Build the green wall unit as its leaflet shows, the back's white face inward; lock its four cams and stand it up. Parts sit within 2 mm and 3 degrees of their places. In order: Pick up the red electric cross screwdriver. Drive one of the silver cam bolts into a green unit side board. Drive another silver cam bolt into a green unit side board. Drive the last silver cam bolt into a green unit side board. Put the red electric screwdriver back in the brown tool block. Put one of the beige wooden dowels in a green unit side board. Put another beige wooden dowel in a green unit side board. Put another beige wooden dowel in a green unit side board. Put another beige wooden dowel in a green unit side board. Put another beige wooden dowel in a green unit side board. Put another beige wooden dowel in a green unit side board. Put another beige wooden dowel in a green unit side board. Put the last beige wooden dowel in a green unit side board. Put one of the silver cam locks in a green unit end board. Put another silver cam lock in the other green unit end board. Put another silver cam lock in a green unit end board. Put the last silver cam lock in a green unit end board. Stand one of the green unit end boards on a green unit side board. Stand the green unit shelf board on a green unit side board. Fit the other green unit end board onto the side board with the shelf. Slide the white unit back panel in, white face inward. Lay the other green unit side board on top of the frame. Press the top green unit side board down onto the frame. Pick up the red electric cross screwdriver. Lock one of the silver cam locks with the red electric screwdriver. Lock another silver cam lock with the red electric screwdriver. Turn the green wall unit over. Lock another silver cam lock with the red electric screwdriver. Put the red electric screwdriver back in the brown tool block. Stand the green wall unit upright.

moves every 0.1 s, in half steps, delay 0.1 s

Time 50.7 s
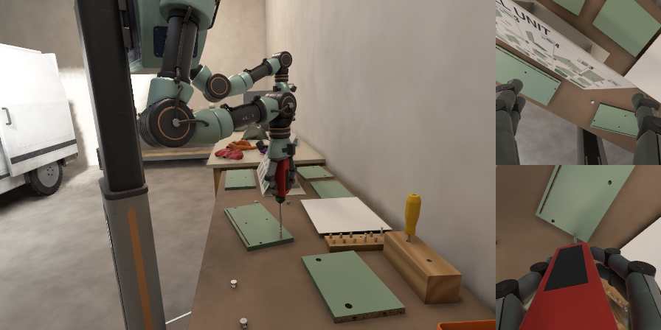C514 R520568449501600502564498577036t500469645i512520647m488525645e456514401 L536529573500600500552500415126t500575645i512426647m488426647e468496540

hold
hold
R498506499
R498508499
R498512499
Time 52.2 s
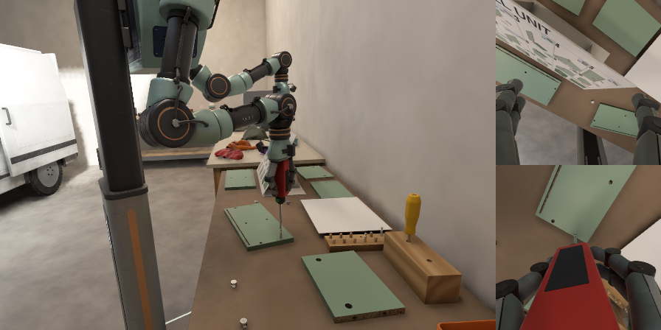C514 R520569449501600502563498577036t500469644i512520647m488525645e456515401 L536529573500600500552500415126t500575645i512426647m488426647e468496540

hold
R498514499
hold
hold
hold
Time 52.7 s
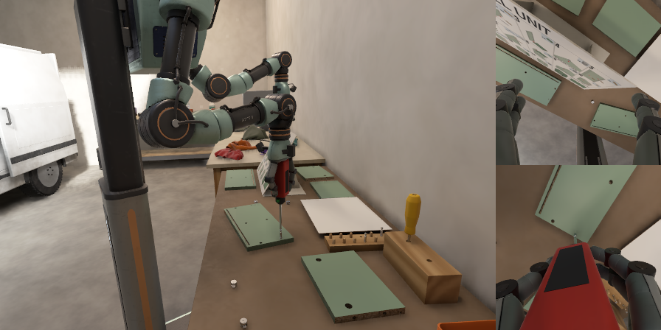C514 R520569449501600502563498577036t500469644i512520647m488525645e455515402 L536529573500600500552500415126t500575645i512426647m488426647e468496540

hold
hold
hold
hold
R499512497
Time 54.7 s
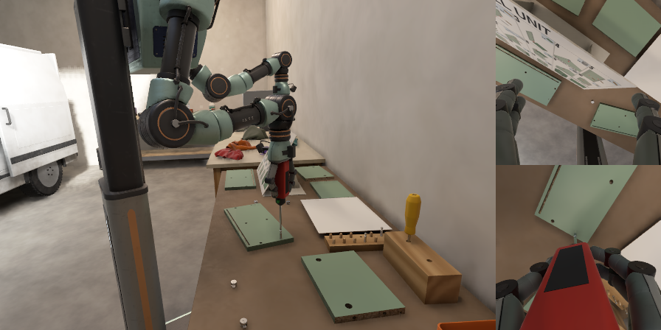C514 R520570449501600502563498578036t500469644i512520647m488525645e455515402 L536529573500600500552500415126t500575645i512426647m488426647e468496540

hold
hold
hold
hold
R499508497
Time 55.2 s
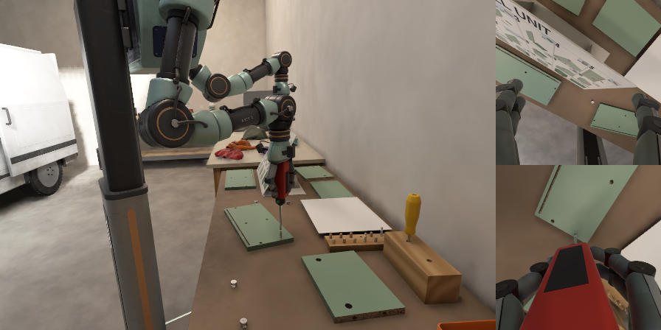C514 R520570449501600502563498578036t500469644i512520647m488525645e455515402 L536529573500600500552500415126t500575645i512426647m488426647e468496540

R499504497500500500500
R498502499501494498500
R498502499501490498500
R496496498501492498500
R496488498500496500500
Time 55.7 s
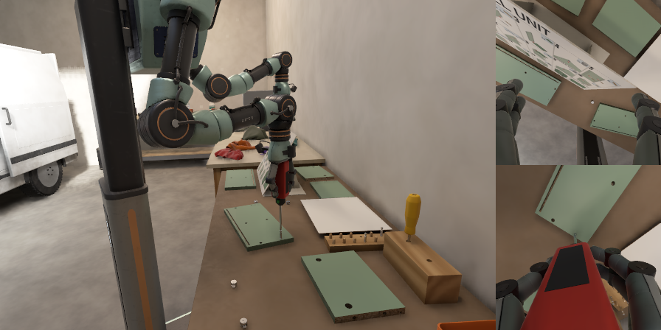C514 R520570449501600502559498581036t500469644i512520647m488525645e455515401 L536529573500600500552500415126t500575645i512426647m488426647e468496540

R498472499
R498458499
R498454499
R498458499
R497474501
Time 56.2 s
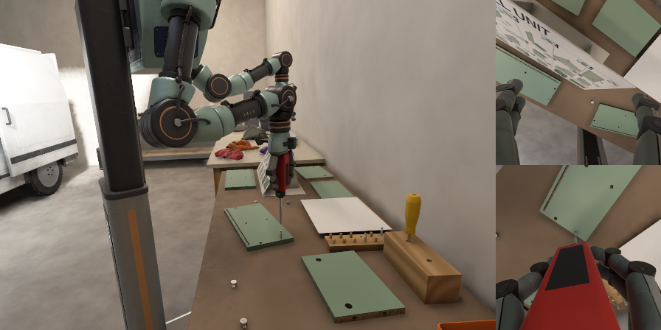C514 R520563449501600502558498582036t500469644i512520647m488525645e457514400 L536529573500600500552500415126t500575645i512426647m488426647e468496540

hold
R498496499
hold
hold
hold
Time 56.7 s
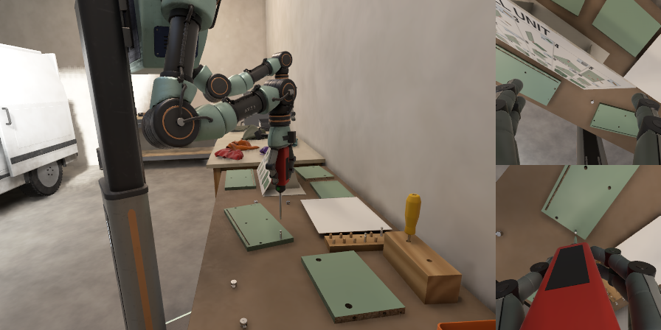C514 R520560449501600502558498582036t500469644i512520647m488525645e458514399 L536529573500600500552500415126t500575645i512426647m488426647e468496540

R497486501e502490501 L496488500e501488503
R497470501e502474501 L497472501e501472503
R497458501e502460501 L497458501e501458503
R498458499e500458500 L496458498e500458500
R496464498e500464500 L496464498e500464500
R496478498e500482500
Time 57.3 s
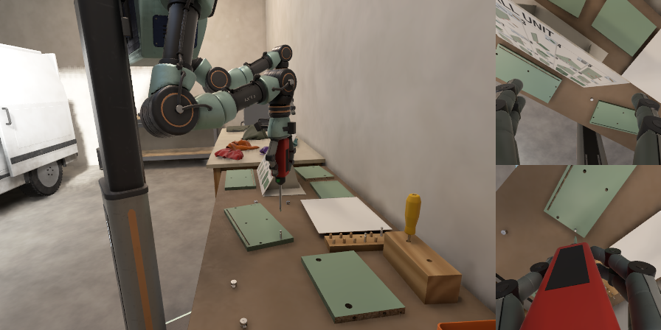C514 R520553449501600502558498582036t500469644i512520647m488525645e458507399 L536522573500600500552500415126t500575645i512426647m488426647e468489540

R497492501 L497494501
hold
hold
hold
hold
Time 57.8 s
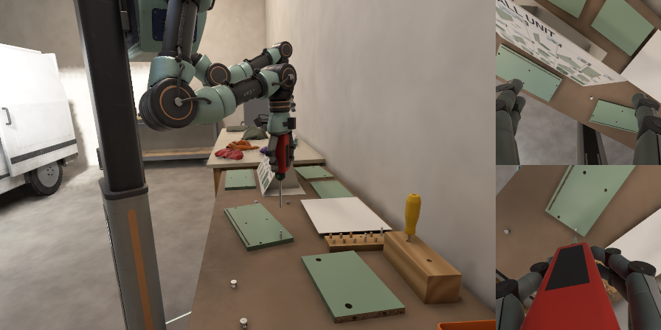C514 R520550449501600502558498582036t500469644i512520647m488525645e458505399 L536519573500600500552500415126t500575645i512426647m488426647e468486540

B502505500
B506515500
L497500503 B510527500
B515539501
B519548501
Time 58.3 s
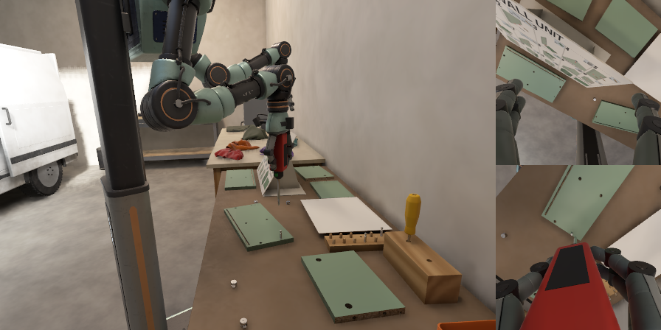C514 R519551455501600503558498582036t500469644i512520647m488524645e456505406 L535519579500600501552501415126t500575645i512426647m488426647e467486546

B522554501
B523560501
B523559501
B523559500
B521554500
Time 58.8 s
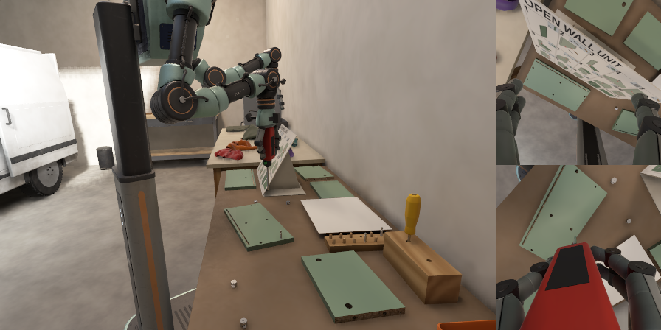C514 R513550490501600502557498582036t500469644i512520647m488525645e451505437 L529520614500600500552500415126t500575645i512426647m488426647e462486577

B518548501
B515540501
B511528500
B507516500
hold
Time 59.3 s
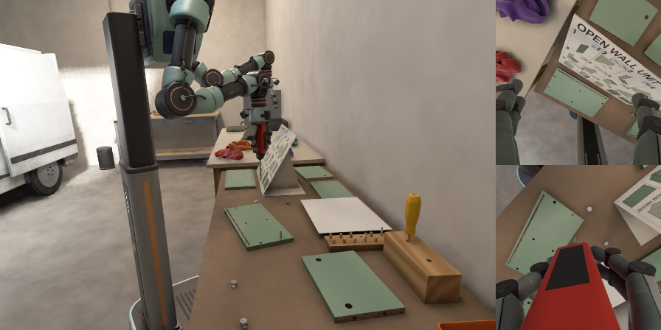C514 R508550513501600501557498582036t500469644i512520647m488525645e447505461 L524520637500600499553499415126t500575645i512426647m488426647e457487601

hold
L499496491
hold
hold
hold
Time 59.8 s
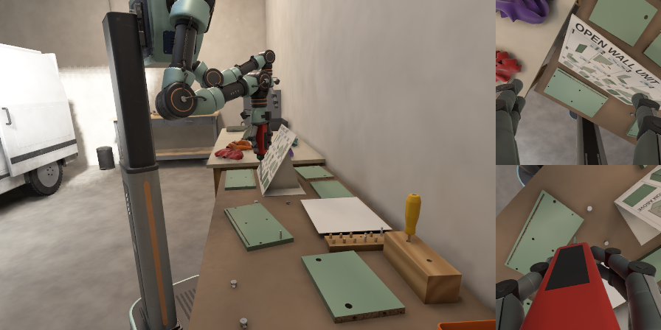C514 R509551512501600502557498582036t500469644i512520647m488524645e447505462 L525519635500600500553500415126t500575645i512426647m488426647e457487603

hold
hold
hold
hold
R519500480497498501500
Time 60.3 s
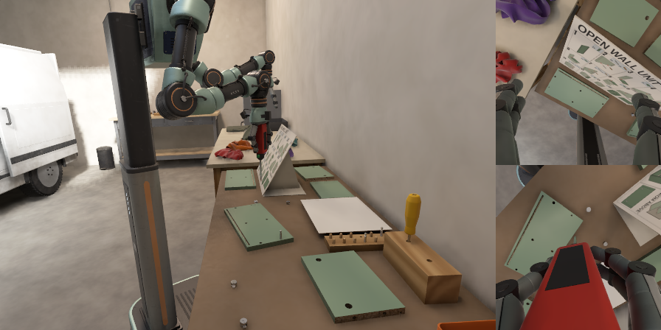C514 R509550513501600502557498582036t500469644i512520647m488525645e447505463 L524519636500600500553500415126t500575645i512426647m488426647e457487603

R542504461494498500500
R565508442493498501500
R576510432494498504500
R579508424494498504500
R577506424495498502500
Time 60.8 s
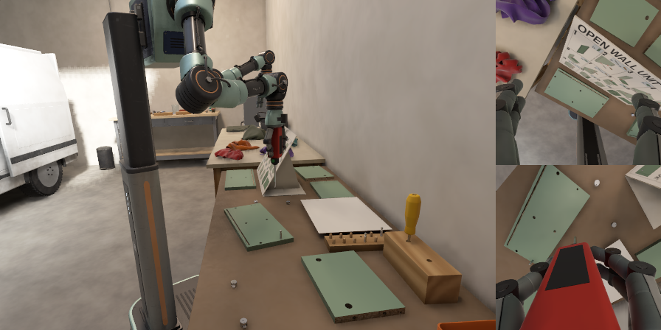C514 R524553499499600497556504583036t500469644i512520647m488525645e466498446 L525519636500600500553500415126t500575645i512426647m488426647e457487603

R576504425495498502500
R576502425
R574502425499500502500
R572502424
R574502420
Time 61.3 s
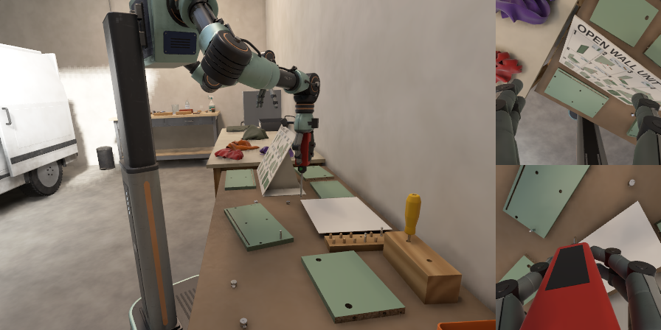C514 R544555478496600494555507583036t500469644i512520647m488524645e486480432 L524519636500600500553500415126t500575645i512426647m488426647e457487603

R571502421502500501500
R572500419503500499500
R570498421503502497500
R568498420504502495500
R567498417505502493500
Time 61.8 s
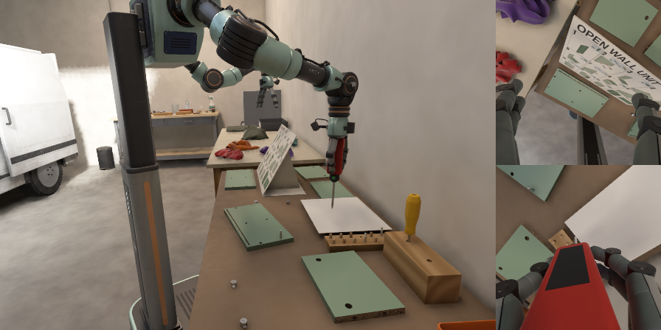C514 R564557456496600497556505583036t500469644i512520647m488524645e495472430 L525519636500600500553500415126t500575645i512426647m488426647e457487603

R563498420505502493500
R559498425505502493500
R538510451
R516520476502500496500
R502514494
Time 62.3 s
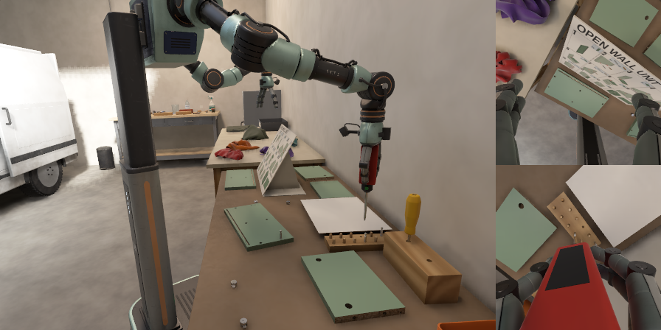C514 R579559438500600502557499582036t500469644i512520647m488524645e503473436 L525519636500600500553500415126t500575645i512426647m488426647e457487603

R498500499499500497500
R496494500
hold
hold
hold
hold
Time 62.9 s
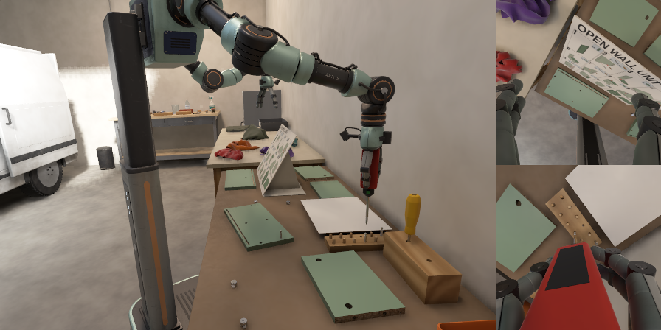C514 R579561438501600502557498582036t500469644i512520647m488524645e503475437 L524519636500600500553500415126t500575645i512426647m488426647e456487603

hold
R495492502
R494492504
hold
hold
hold
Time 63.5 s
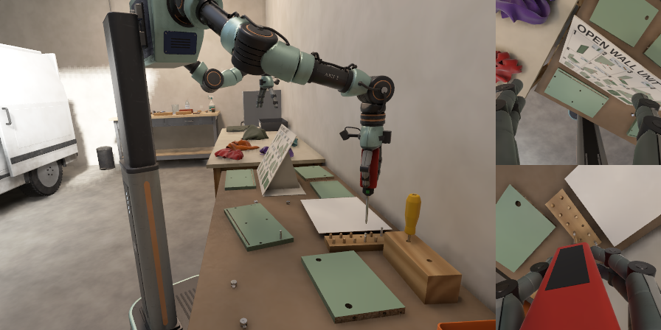C514 R579561438501600502557498582036t500469644i512520647m488524645e503475437 L524519636500600500553500415126t500575645i512426647m488426647e457487603

R496508498
R494520498
R494522498
R496516498
R496508498
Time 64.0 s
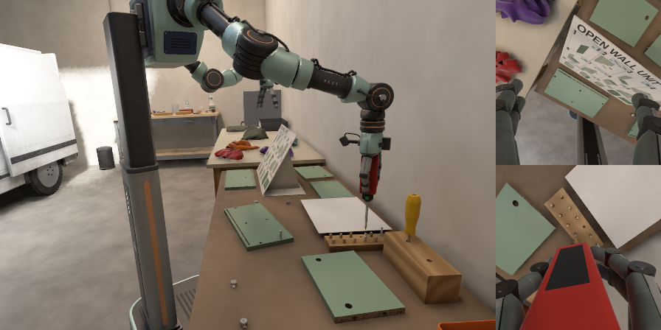C514 R579565437501600502557498582036t500469644i512520647m488524645e503477440 L525519636500600500553500415126t500575645i512426647m488426647e457487603

hold
hold
hold
R497498501
R497502501
R497504503
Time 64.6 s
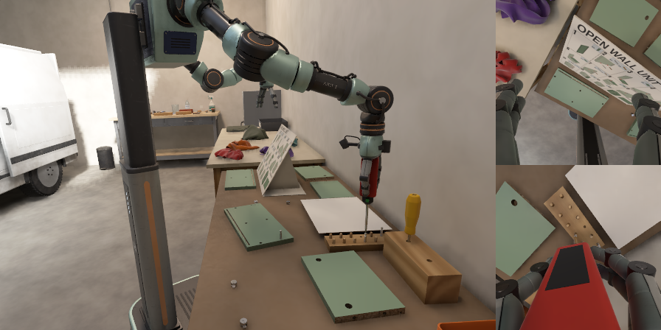C514 R579567437501600502557498582036t500469644i512520647m488524645e504478441 L524519636500600500553500415126t500575645i512426647m488426647e457487603

R497502501
hold
hold
R496500500
hold
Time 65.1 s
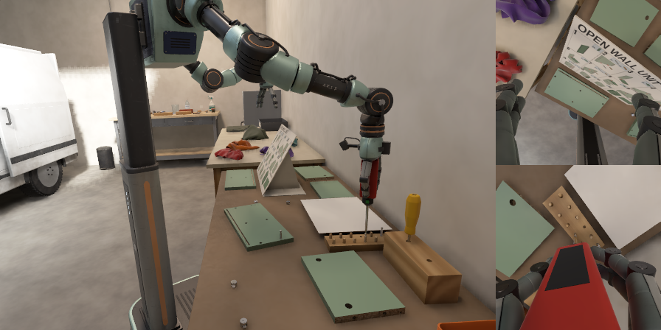C514 R579568437501600502557498582036t500469644i512520647m488524645e504479442 L524519636500600500553500415126t500575645i512426647m488426647e457487603

hold
hold
hold
hold
hold
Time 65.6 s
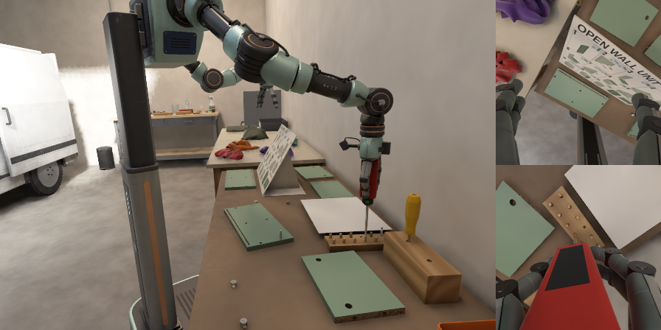C514 R579568437501600502557498582036t500469644i512520647m488524645e504479442 L524519636500600500553500415126t500575645i512426647m488426647e457487603

hold
hold
hold
hold
hold
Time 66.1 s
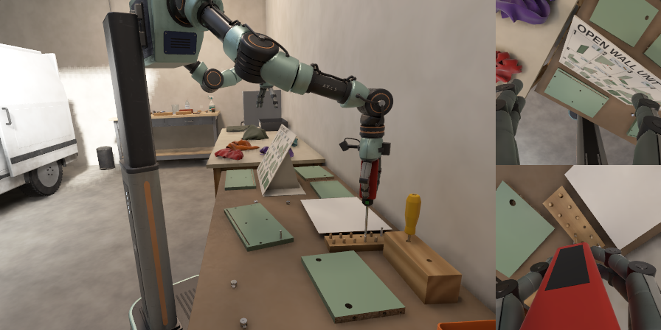C514 R579568437501600502557498582036t500469644i512520647m488524645e504479442 L524519636500600500553500415126t500575645i512426647m488426647e457487603

R497498501500512500500
R497496501500528500500
R496496500500536500500
R496498498500540500500
R498498499500540500500
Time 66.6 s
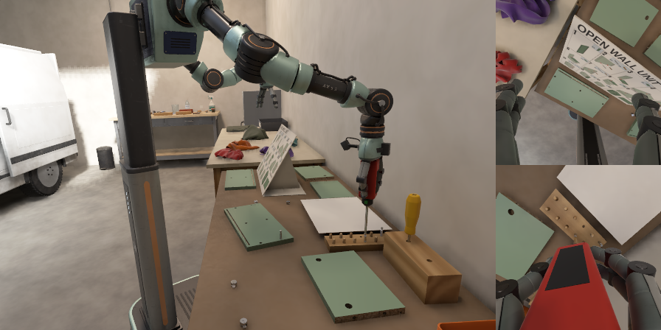C514 R579568437501600501570498572036t500469644i512520647m488524645e504479442 L524519636500600500553500415126t500575645i512426647m488426647e457487603

R498496499500538500500
R498496499498538499500
R498498499498540499500
R497498501501540498500
R496496500501538498500
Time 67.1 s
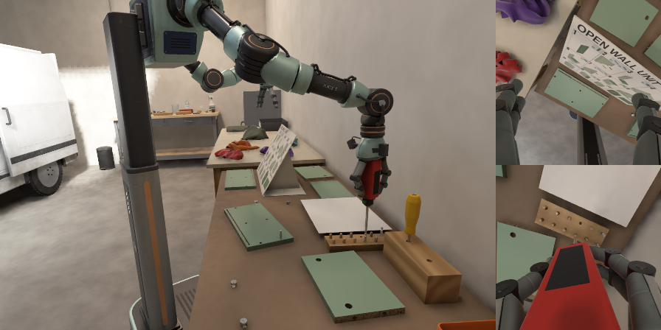C514 R579568437502600500591499542036t500469644i512520647m488524645e504479442 L524519636500600500553500415126t500575645i512426647m488426647e457487603

R496496498500538500500
R498496499500538500500
R498498499500528500500
hold
hold
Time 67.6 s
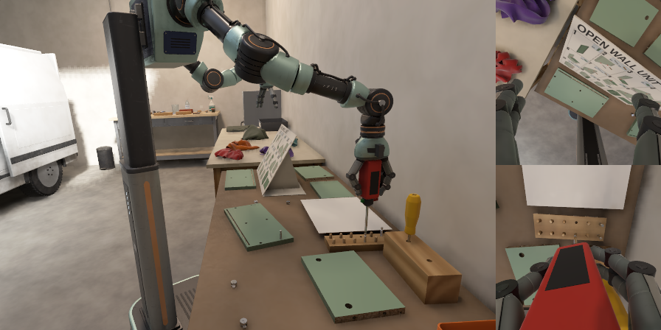C514 R579568437502600500599498510036t500469644i512520647m488524645e504479442 L524519636500600500553500415126t500575645i512426647m488426647e457487603

hold
hold
hold
hold
R497496501
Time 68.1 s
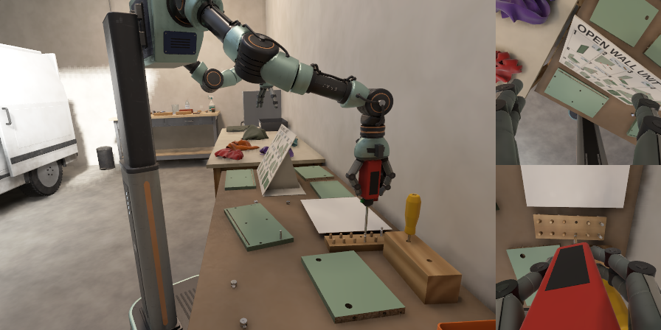C514 R579568437502600500600498509036t500469644i512520647m488524645e504479442 L524519636500600500553500415126t500575645i512426647m488426647e457487603

R497490501
R497472501
R498454499
R498444499
R492446503
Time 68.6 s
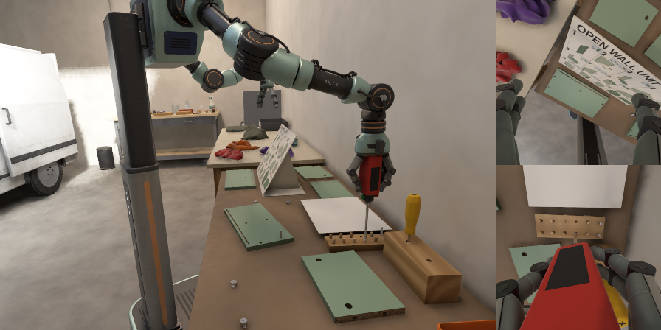C514 R580564437502600500600498509036t500469644i512520647m488524645e503477439 L525519636500600500553500415126t500575645i512426647m488426647e457487603

R487452510500496500500
R477466525498488504500
R457484547496478505500
R438496565495470507500
R429502572495466507500
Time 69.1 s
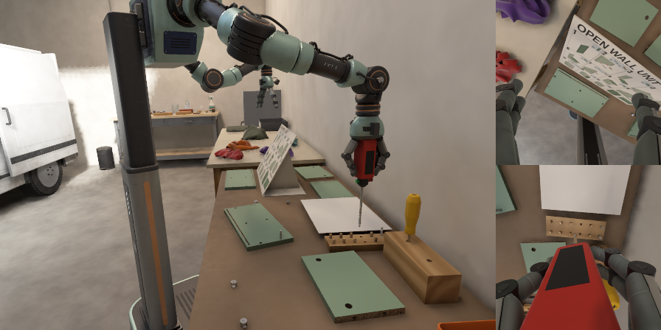C514 R575555442500600498598500518036t500469644i512520647m488524645e500469431 L525519636500600500553500415126t500575645i512426647m488426647e457487603

R426502575495464507500
R424502575495464507500
R424502575498464506500
R420502578498464504500
R421500576499466502500
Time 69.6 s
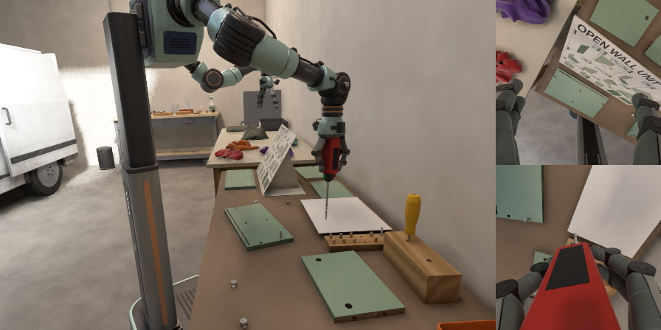C514 R556557462496600493587507549036t500469644i512520647m488524645e493471428 L524519636500600500553500415126t500575645i512426647m488426647e457487603

R419498577499464502500
R417498574499464502500
R417498574502464501500
R417498574504466500500
R416498573504466500500
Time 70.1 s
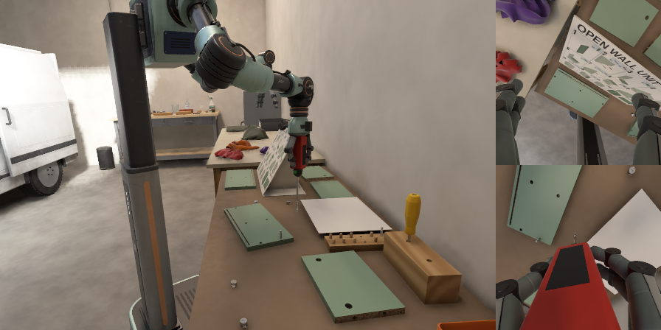C514 R536558482498600491567508574036t500469644i512520647m488524645e481483433 L524519636500600500553500415126t500575645i512426647m488426647e457487603

R416496572504466500500
R417496570504466500500
R416496567506466500500
R415494569506468500500
R415494569508468501500
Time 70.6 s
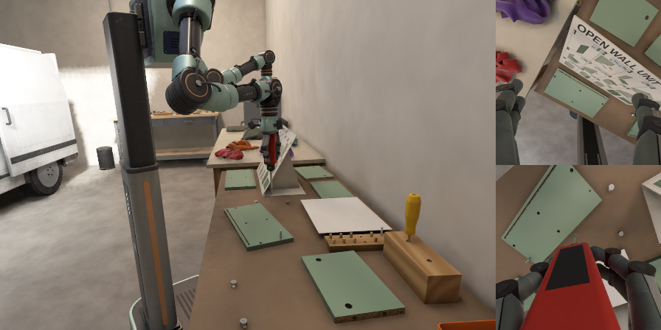C514 R515558501501600496540503591036t500469644i512520647m488524645e456500449 L524519636500600500553500415126t500575645i512426647m488426647e457487603

R421492567508470501500
R435500553506474500500
R458514533504484500500
R482522512502494501500i500468486m500484495
R495514502
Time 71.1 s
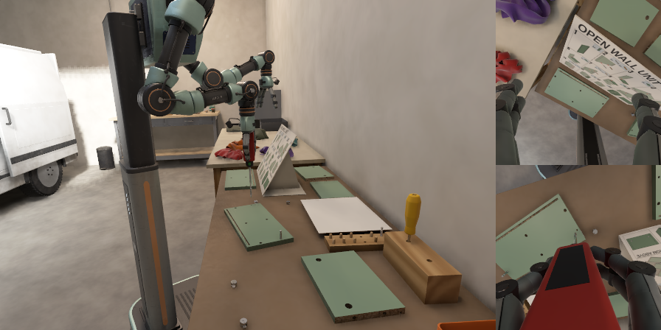C514 R498559516501600502518498598036t500469644i512520647m488524645e428503475 L524519637500600500553500415126t500575645i512426647m488426647e457487603

hold
hold
hold
R496496500
hold
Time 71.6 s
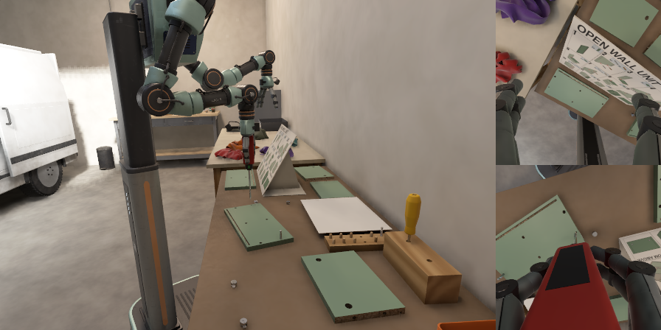C514 R497561517500600502517498599036t500469644i512520647m488525645e428502476 L525519636500600500553500415126t500575645i512426647m488426647e457487603

hold
hold
R501500498
R501500498
hold
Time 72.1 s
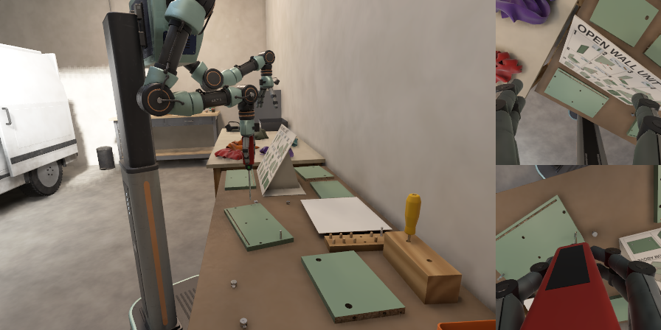C514 R497561516500600502517498599036t500469644i512520647m488525645e428502476 L524519636500600500553500415126t500575645i512426647m488426647e457487603

hold
R498506499
R500518500
R501522503
R501516503
R500506500
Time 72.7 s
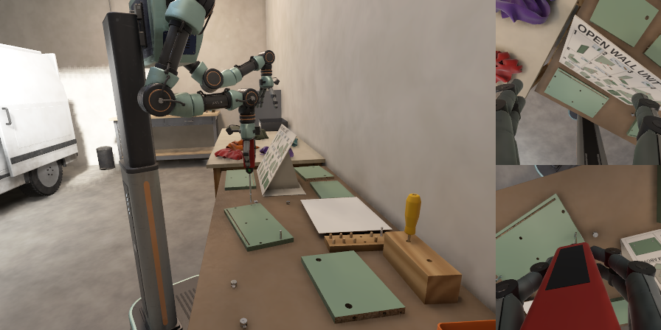C514 R498565517500600502517498599036t500469644i512520647m488525645e429503475 L524519636500600500553500415126t500575645i512426647m488426647e457487603

R498500499
hold
hold
hold
R498500499
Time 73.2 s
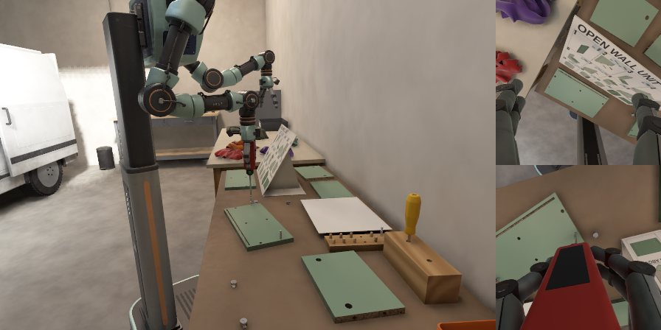C514 R498566517500600502517498599036t500469644i512520647m488525645e429503475 L524519636500600500553500415126t500575645i512426647m488426647e457487603

R500504500
R500506500
R497504501
R497500501
hold
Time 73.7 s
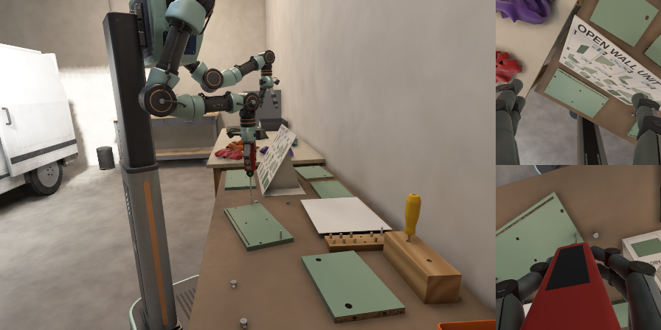C514 R498568517500600502517498599036t500469644i512520647m488525645e430503476 L524519636500600500553500415126t500575645i512426647m488426647e457487603

R498500499
hold
Rt500530489i500467485
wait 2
R498502499
R496504498
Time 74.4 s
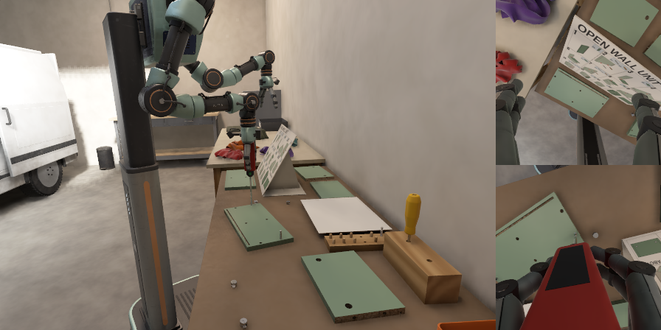C514 R498568517500600502517498599036t500469644i512520647m488525645e430503476 L524519636500600500553500415126t500575645i512426647m488426647e457487603

R496506498
hold
hold
hold
hold
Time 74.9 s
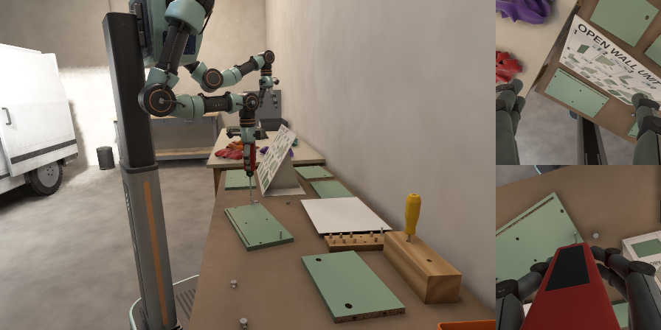C514 R498568517500600502517498599036t500469644i512520647m488525645e429503476 L524519637500600500553500415126t500575645i512426647m488426647e457486603

hold
R498506499
hold
hold
hold
